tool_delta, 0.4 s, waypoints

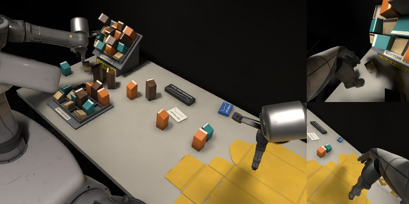R 327 566 468, 0 100 0, 60 0 80, 104, tips 9 -10 133, 25 112 135, 6 113 135, -11 113 131. L -337 720 1174, 0 100 -2, 49 -1 -87, 51, tips 13 -17 134, 25 -84 136, 7 -84 136, -11 -43 71. Base. Camera 830, 3 65 76, 100 -5 0

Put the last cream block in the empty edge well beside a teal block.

R500500500500500500500m500500500 L530469540502501506499t500500500i500500500m500500500r500500500 B500500500
